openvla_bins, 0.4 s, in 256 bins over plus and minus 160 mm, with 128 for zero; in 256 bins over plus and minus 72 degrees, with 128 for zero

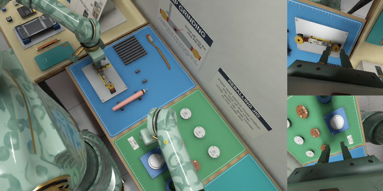R 45 149 888, -3 37 93, -92 35 -17, 34. L -194 -138 1044, -4 37 93, -57 -77 28, 33. Base. Camera 990, 3 -37 -93

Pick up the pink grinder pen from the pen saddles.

100 69 166 127 152 189 79 139 131 115 130 102 62 76 128 128 128
